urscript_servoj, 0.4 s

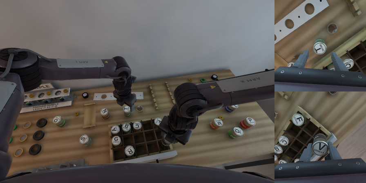R joints 92 41 -115 134 -71 -16 35, 289 -140 171, 0 0 -100, -57 -82 0, 44. L joints 84 19 -110 85 -67 -4 122, 473 59 114, 0 -1 -100, -57 -82 1, 66. Torso joints 868. Base. Head 0 55. Camera 129 -1 748, 57 0 -82, 0 -100 0
servoj([1.6034, 0.7194, -2.0146, 2.3403, -1.2413, -0.2792, 0.6027]) # right
rq_move(152) # right
servoj([1.4598, 0.3231, -1.9197, 1.4864, -1.1668, -0.0746, 2.1310]) # left
rq_move(103) # left
set_torso([0.868])
set_base([0.000, 0.000, 0.0000])
set_head([-0.0025, 0.9579])

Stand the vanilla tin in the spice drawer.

servoj([1.5654, 0.6938, -2.0304, 2.3199, -1.2211, -0.3202, 0.6051]) # right
rq_move(175) # right
servoj([1.4429, 0.2981, -1.9304, 1.4381, -1.1644, -0.0722, 2.1133]) # left
set_base([0.000, 0.000, 0.0003])
set_head([-0.0040, 0.9559])
